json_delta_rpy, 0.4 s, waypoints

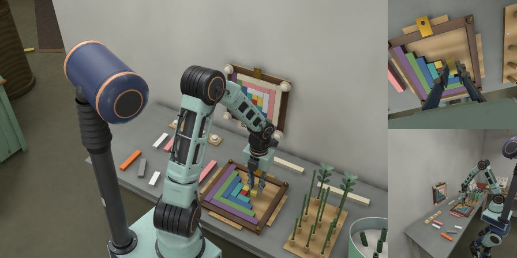R 432 13 67, -1 -3 -100, 18 -98 3, 23. Base. Camera -426 -528 1205, 54 53 -65, 68 -73 -3

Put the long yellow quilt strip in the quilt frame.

{"arm": {"position": {"x": -1.3, "y": -0.2, "z": -16.1}, "rotation": {"roll": -0.4, "pitch": 0.3, "yaw": 0.5}, "grip": 0.10}, "base": {"forward": -0.2, "left": -0.1, "turn_left": 0.0}}
